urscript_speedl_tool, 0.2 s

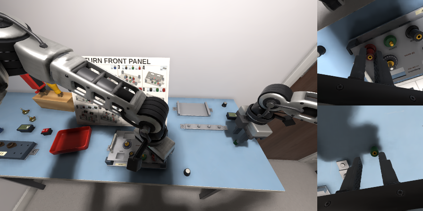R 318 430 248, 0 100 1, -3 1 -100, 30. L -13 405 166, 0 100 0, -75 0 66, 15. Base. Head 0 46. Camera 473, 0 72 70, 100 0 0

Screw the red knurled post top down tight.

speedl(in_tool([0.000, 0.000, 0.000, 0.00, 0.00, 0.00]), a=5) # right
rq_move(185) # right
speedl(in_tool([0.000, 0.001, 0.002, 0.02, -0.02, 2.11]), a=5) # left
rq_move(234) # left
set_base([0.000, 0.000, 0.00])
set_head([0.00, 0.00])
